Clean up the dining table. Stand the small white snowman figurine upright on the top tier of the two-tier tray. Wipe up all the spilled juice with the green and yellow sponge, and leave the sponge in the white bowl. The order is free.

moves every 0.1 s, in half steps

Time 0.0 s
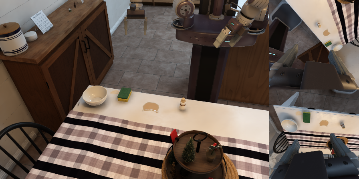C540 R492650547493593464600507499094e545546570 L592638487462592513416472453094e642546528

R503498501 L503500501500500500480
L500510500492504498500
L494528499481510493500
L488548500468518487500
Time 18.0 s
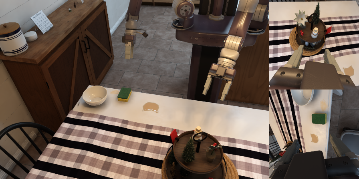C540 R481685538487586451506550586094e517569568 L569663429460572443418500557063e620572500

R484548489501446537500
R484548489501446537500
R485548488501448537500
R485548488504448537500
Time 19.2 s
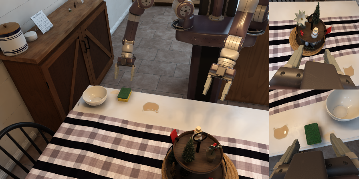C540 R470716530483578440405503531094e508607567 L569663429460572443418500557063e620572501

R496510498500488512500
hold
hold
hold
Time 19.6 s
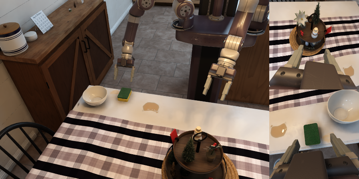C540 R470717529483577439404500528094e508609567 L569663429460572443418500557063e620572501

hold
hold
R504494502
hold
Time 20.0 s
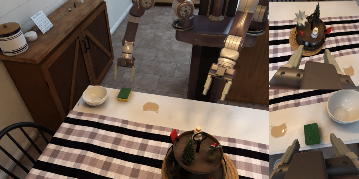C540 R470717529483577439404500528094e508609567 L569664429460572443418500557063e620572501

hold
hold
R506514491
R509530480
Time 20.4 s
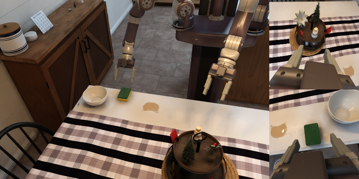C540 R471719528483577439404500528094e508610567 L569663429460572443418500557063e620572501

R509546469
R506554464
R502554461
R496546463
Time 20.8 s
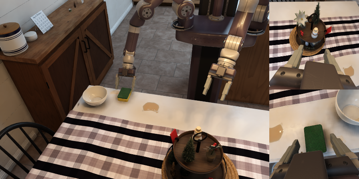C540 R471731520483578439404501528094e507620562 L569664429460572443418500557063e620572501

R494534471
R495524480
R499510491
hold
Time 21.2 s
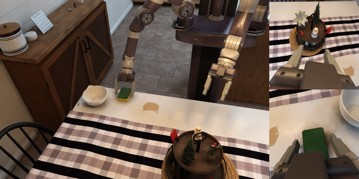C540 R470735516483578439404500528094e506627558 L569664429460572443418500557063e620572501

R503498501
hold
R501498502500500500460
R501496502500500500460
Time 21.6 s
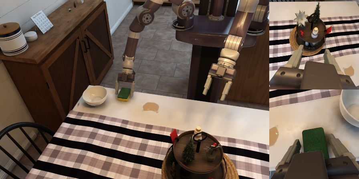C540 R470735516483578439404500528072e506627558 L569664429460572443418500557063e620572501

R503498501500500500460
R503498501500500500486
hold
hold
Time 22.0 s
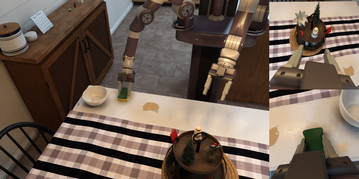C540 R470735516483577439404500528047e506627558 L569663429460572443418500557063e620572501

hold
hold
R510486496500492500496
R520474490500482500500
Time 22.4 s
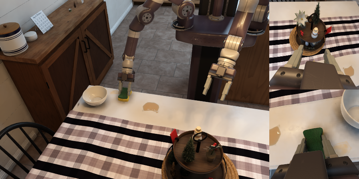C540 R470734516484578439403500526045e506626558 L569664429460572443418500557063e620572501

R532470483500472500500
R543474474500466500500
R553486465500464500496
R559498462500464500500
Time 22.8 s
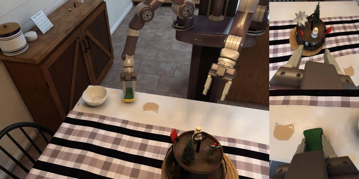C540 R478730510498578437400500503044e506621555 L569663429460572443418500557063e620572501

R564506458500464500500
R562512459500466500500
R555522464500478500496
R549528470
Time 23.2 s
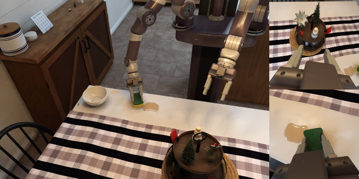C540 R491734501513578439402500480043e508624548 L569664429460572443418500557063e620572501

R551522476498498501500
R556510480
R562504483e527500483
R565504483e528498480 Le499498498
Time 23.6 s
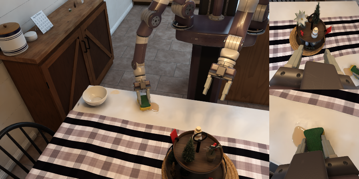C540 R502736496512578438402499479043e514625544 L569663429460572443418500557063e620572500

R564504482e528498480 Le501500502
R563502484e527496479 Le502502503
R563500484499500498500e525496475 Le502500503
R565502483e524496474 Le501502502
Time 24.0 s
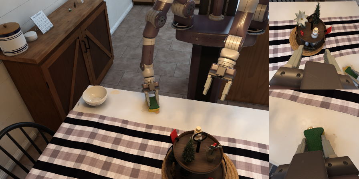C540 R513736493512578438402499480043e520624540 L569663429460572443418500557063e620572501

R565502483e534502479
R561502484501500497500e541504486 L503498501
R543500474e529506482
R522500467e509506473
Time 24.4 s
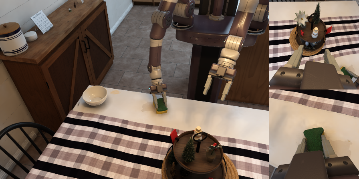C540 R524736487513578438402500479044e527623536 L569664429460572443418500557063e620572501

R492500472e488504477
R466502483
R450500498
R442500512
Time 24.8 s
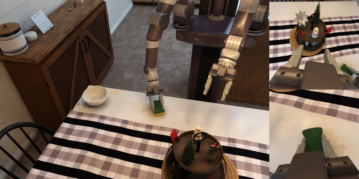C540 R517736485514577438402501479044e523624533 L569664429460572443418500557063e621573501

R439502519
R437502520
R436500523
R438500522
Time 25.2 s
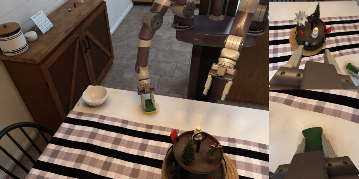C540 R505736489514577438402501479044e515625537 L569663429460572443418500557063e620572501

R437502520
R437500520
R434488522e474500523
R428474521
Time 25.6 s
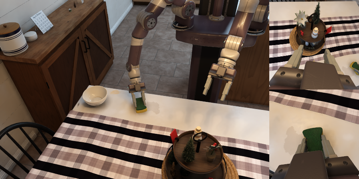C540 R492735492513577438402500479043e508626541 L569664429460572443418500557063e621573501

R425462520
R430456520503500501496
R444460516
R462470511500500500506
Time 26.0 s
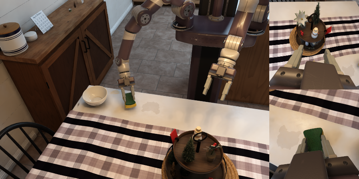C540 R478726496513578438402500479041e502621545 L569663429460572443418500557063e621573501

R481484507
R495492503500500500506
hold
R502498499501500502506
